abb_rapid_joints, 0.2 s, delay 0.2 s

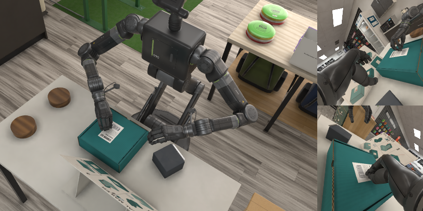R joints 40 39 -48 110 59 -43 -6, 473 -38 97, 22 34 -91, 51 76 40, 0, tips 12 47 122, 21 47 124, 3 51 125, -12 62 120, -27 71 109. L joints 9 58 -4 120 92 -40 -29, 449 217 197, 40 -44 -80, -54 60 -59, 60, tips 15 -9 124, 21 -84 125, 4 -84 125, -12 -85 122, -27 -87 109. Torso joints 278. Base. Camera 1132 542 1378, -56 -28 -78, -55 83 10
T_ROB_R: MoveAbsJ [39.7,38.6,-48.5,110.3,58.7,-43.2,-5.7], vmax, fine, tool0;
T_ROB_R: g_MoveTo 0.0;
T_ROB_R: Set_thumb [12.0,47.1,121.6];
T_ROB_R: Set_index [21.4,46.7,124.3];
T_ROB_R: Set_middle [3.1,50.8,125.0];
T_ROB_R: Set_ring [-12.2,61.9,120.4];
T_ROB_R: Set_little [-27.0,71.1,109.0];
T_ROB_L: MoveAbsJ [9.3,57.6,-3.5,120.5,92.2,-39.9,-28.7], vmax, fine, tool0;
T_ROB_L: g_MoveTo 60.1;
T_ROB_L: Set_thumb [14.6,-9.2,124.4];
T_ROB_L: Set_index [21.0,-84.2,125.3];
T_ROB_L: Set_middle [3.9,-84.4,125.0];
T_ROB_L: Set_ring [-12.2,-84.7,121.7];
T_ROB_L: Set_little [-27.4,-86.6,108.9];
Set_torso [278.1];
Set_base [0.0,0.0,0.0];

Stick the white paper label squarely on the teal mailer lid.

T_ROB_R: MoveAbsJ [46.0,35.2,-49.1,100.4,66.0,-43.7,-12.7], vmax, fine, tool0;
T_ROB_R: Set_thumb [17.5,60.8,115.8];
T_ROB_R: Set_index [20.2,39.5,120.6];
T_ROB_R: Set_middle [4.2,44.4,121.9];
T_ROB_R: Set_little [-27.0,70.9,109.0];
T_ROB_L: g_MoveTo 60.3;
T_ROB_L: Set_thumb [14.7,-9.3,124.4];
T_ROB_L: Set_index [21.0,-84.7,125.3];
T_ROB_L: Set_middle [3.9,-84.6,125.0];
T_ROB_L: Set_ring [-12.2,-84.9,121.7];
T_ROB_L: Set_little [-27.3,-86.6,108.9];
Set_base [0.2,0.1,0.0];
